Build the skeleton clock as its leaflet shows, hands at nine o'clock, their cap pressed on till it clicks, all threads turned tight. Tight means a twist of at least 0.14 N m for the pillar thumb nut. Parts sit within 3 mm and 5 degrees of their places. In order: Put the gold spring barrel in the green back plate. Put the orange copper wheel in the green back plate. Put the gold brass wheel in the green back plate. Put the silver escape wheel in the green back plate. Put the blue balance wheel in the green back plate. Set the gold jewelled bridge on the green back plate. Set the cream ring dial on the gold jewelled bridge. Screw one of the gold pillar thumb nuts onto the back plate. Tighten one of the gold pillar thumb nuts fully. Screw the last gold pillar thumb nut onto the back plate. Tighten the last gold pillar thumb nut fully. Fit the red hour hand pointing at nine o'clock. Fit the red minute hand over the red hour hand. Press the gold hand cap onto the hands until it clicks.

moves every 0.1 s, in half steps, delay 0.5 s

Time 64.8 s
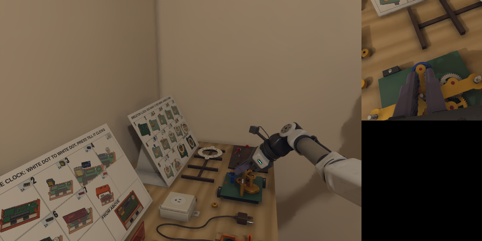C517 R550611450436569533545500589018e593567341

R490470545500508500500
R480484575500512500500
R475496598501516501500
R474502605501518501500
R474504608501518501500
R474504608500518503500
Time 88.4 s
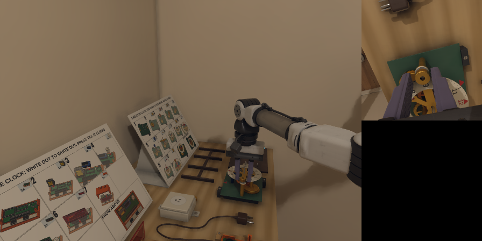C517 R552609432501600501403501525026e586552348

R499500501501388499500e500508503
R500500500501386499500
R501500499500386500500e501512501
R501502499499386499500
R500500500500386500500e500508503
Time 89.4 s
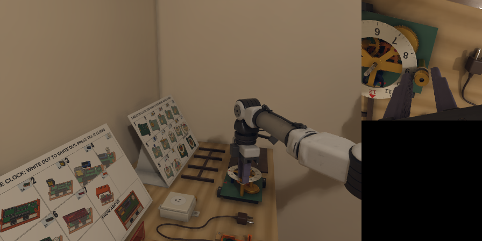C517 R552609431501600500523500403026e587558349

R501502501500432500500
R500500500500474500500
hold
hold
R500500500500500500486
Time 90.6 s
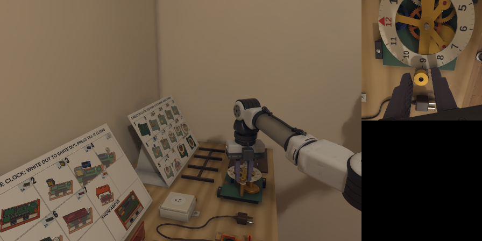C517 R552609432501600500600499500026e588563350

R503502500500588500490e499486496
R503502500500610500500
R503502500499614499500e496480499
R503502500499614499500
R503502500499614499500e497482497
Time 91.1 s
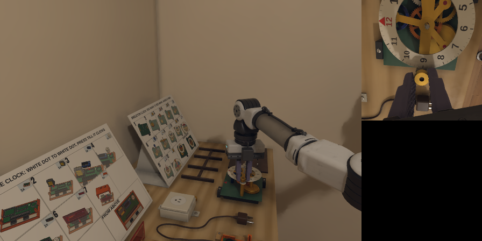C517 R551609432501600500600499498019e588563350

R503500500500616500500
R503500500500616500500
R503500500500614500500e497482500
R503500500499614499500
R503500500499616499500
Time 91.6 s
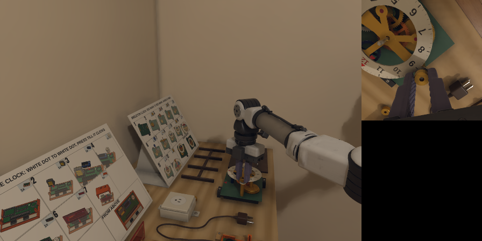C517 R551609432500600500561500421018e587559349

R503500500499616499500e499488499
R503500500500614500500
R503500500500614500500e499484499
R504500501499616499500
R504500501499616499500
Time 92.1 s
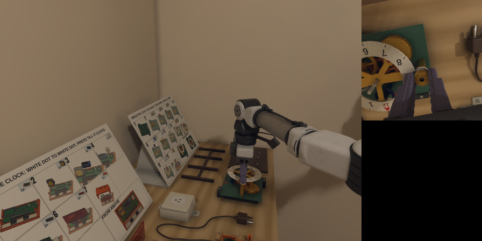C517 R551609431500600500464500407018e587555349

R504502501500614500500e499492501
R504502501501614499500
R504502501500616497500
R504502501499616499500e500490497
R506502500500616500500
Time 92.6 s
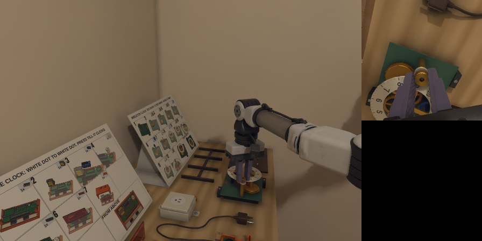C517 R551609431500600500402500483018e586553348

R506502500501614499500
R506502500500614497500e499490501
R506502500499614499500
R506502500499616499500
R506502500499616499500e500498500
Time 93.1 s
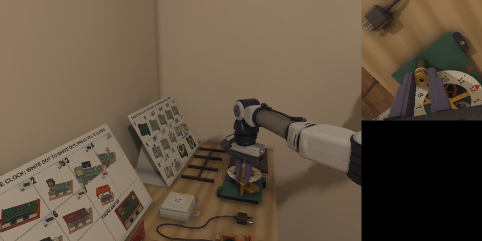C517 R551609431500600500434500575018e586551348

R506502500500616497500
R506502500500608497500e499490501
R506502500499568499500
R506502500499528499500
hold
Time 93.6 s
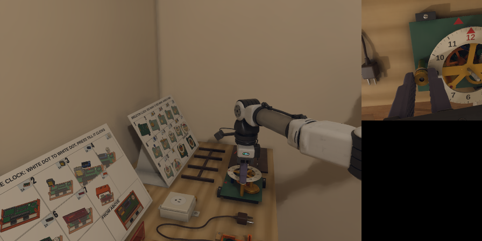C517 R551609431500600500529500596018e586549348

hold
R506502500500500497510
R506502500500500497508
hold
hold
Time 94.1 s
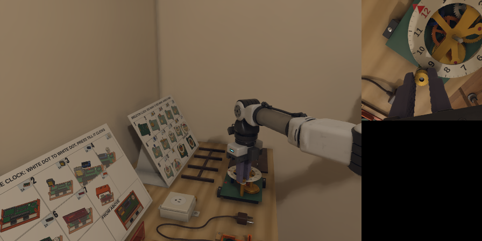C517 R551609432500600501585500553018e586547348

hold
R501500499
R499500499500492500500
R499500499500454500500
R497498500500414500500
R497498500500392500500e500502500
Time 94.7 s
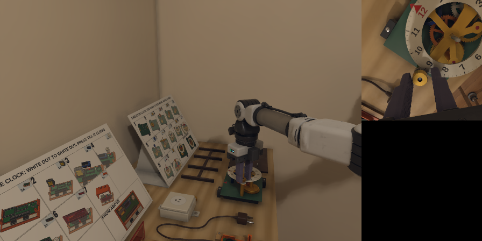C517 R552609432501600501585499552026e586547348

R499500501500386500500
R500500500500386500500
R500500500500386500500e501508499
R500500500500386500500
R500500500500386500500e500500500
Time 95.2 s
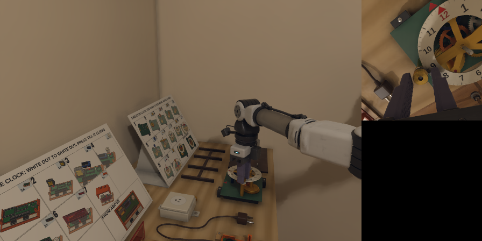C517 R552609431501600501557499582026e586548348

R500500500500386500500
R500500500500386500500
R500500500500386500500e501508499
R500500500500386500500
R500500500500386500500e499504504
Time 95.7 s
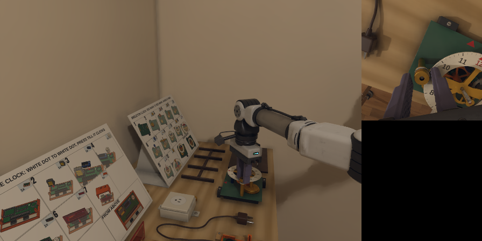C517 R552609432501600500459500591026e586550348

R501500501501386499500
R500500500500386500500e500510503
R500500500500386500500e500508503
R500500500500388500500
R500500500500388500500e500510503
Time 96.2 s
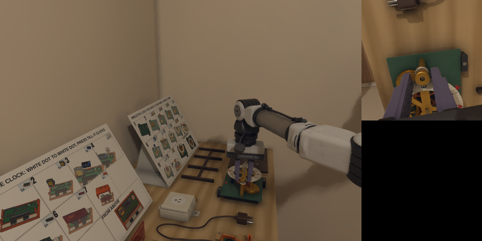C517 R552609431501600500401500512026e586552348

R500500500500386500500
R499500501500386500500e500510503
R500500500501386499500
R500500500501386499500e501512501
R500502500500386500500
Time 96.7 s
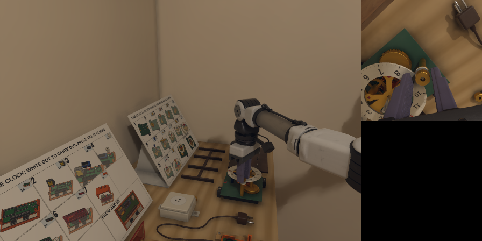C517 R552609432501600500438501421026e587555349

R500500500500386500500e500512506
R500500500500386500500
R499500499500386500500e501514504
R500502500500386500500
R500502500500394500500e501514504
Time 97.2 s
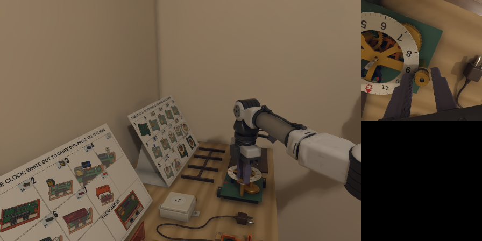C517 R552609432501600501536500407026e587558349

R500500500500432500500
R500500500500474500500
hold
hold
R500500500500500500486
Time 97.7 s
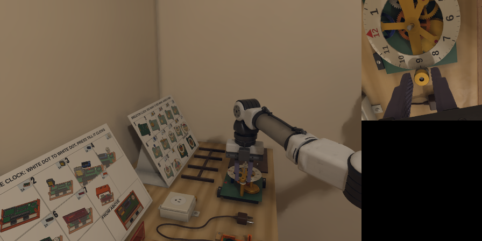C517 R551609432501600500600499491026e588563350

hold
hold
hold
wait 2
R500500500500508500500
R501500499500546500500
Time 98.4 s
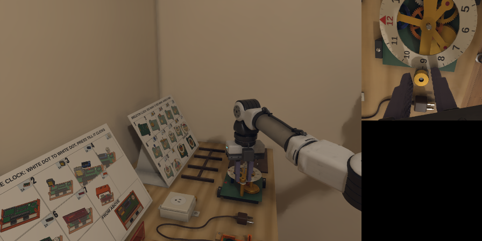C517 R551609432501600500600499503026e588563350

R503500500500588500490e499484496
R503500500500608500500
R504500501500612500500
R504500501499614499500e497482497
R504500501499614499500
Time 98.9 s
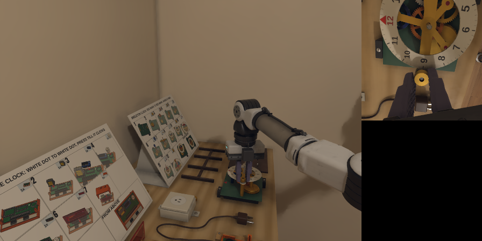C517 R551609431501600500600499498018e588563350

R504500501499614499500e497482497
R504498501500614497500
R504498501500614497500e499482496
R504498501500614500500
R504498501500614500500
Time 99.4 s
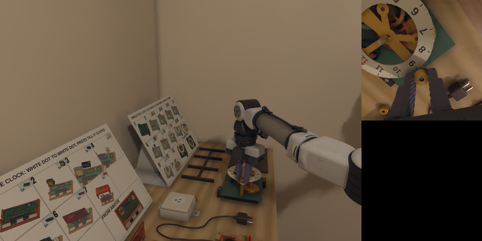C517 R551609431500600500563500422018e587559349

R504498501500614500500e499486499
R506500500499614499500
R506500500499614499500
R504500499499614499500e500490497
R504500499499614499500
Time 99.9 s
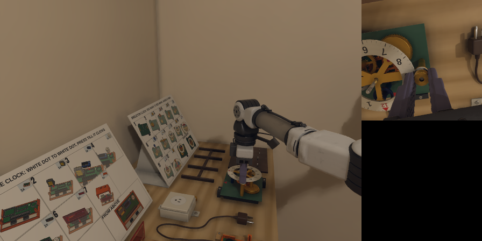C517 R551609432500600500466501406018e587555349

R504500499499614499500e500488497
R506500500499614499500
R506500500499614499500e500488497
R504500499499614499500
R504500499499614499500
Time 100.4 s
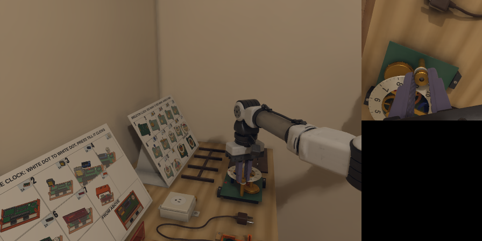C517 R551609432500600501400500490018e586552348

R504500499499614499500e499492501
R504500499499614499500
R504500499499614499500e499492501
R504500499500614497500
R504500499500614497500e499490501
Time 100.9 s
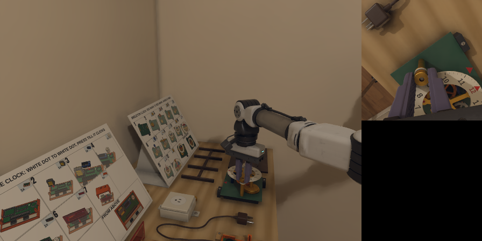C517 R551609431500600500432500573018e586550348

R504500499499612499500
R506500500500606500500
R506500500500568500500
R506500500499528499500
hold
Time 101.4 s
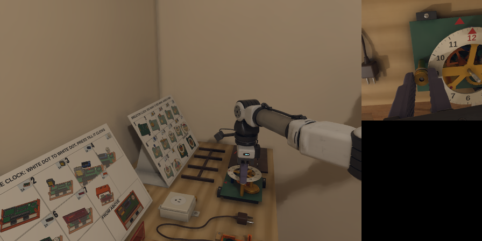C517 R551609431500600500537499593018e586548348

R506500500500500497500
R506500500500498497510
R506500500500498497508
hold
hold
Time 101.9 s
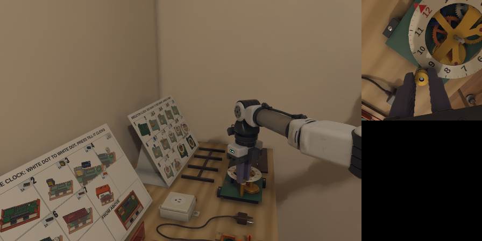C517 R551609431500600501584500555018e586548348

hold
hold
R497500500500492500500
R497500500500454500500e500498500
R497498500500412500500
R500498500500392500500e500502500
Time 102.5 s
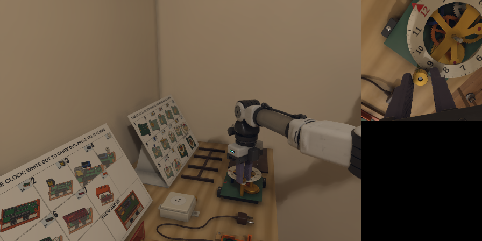C517 R552609431501600500584499555026e586548348

R500500500500388500500
R500500500500386500500e500502500
R500500500500386500500
R500500500500386500500e500502500
R500500500500386500500
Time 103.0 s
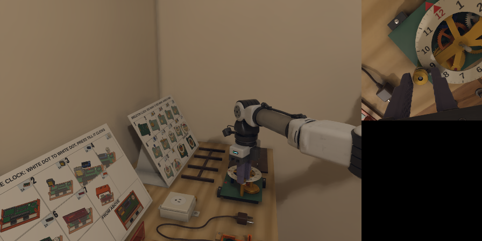C517 R552609431501600500562499578026e586548348

R500500500500386500500e499504504
R499500501500386500500
R499500501500386500500e499506504
R500500500500386500500
R500500500500386500500e501508499
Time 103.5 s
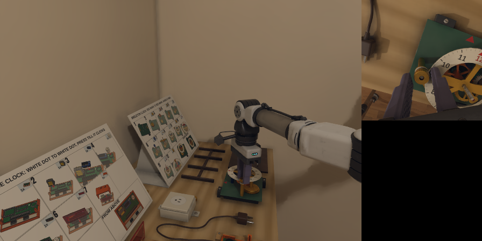C517 R552609432501600501466500594026e586550348

R500500500500386500500
R500500500500386500500e501506499
R500500500501386499500
R500500500500386500500e500508503
R500500500499386499500
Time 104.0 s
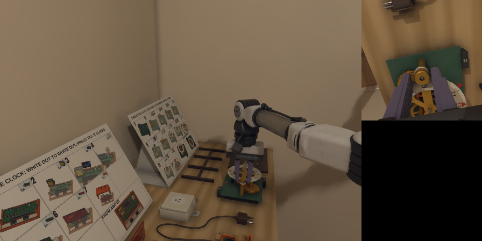C517 R552609432501600500402501519026e586552348

R500500500500388500500e500510503
R500500500500386500500
R500500500500386500500e501512501
R500500500500386500500
R500500500500386500500e501510501
